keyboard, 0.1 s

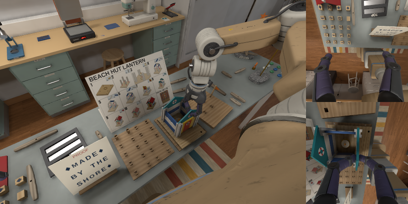R 164 509 395, 1 100 -1, 56 -2 -83, 0, tips 0 -8 145, 0 9 146. L -378 332 43, 0 100 0, 79 0 62, 126, tips 0 75 146, 0 -74 147. Base. Head -38 48. Camera 676, 0 75 67, 100 0 0

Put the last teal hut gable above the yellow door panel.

R> f1
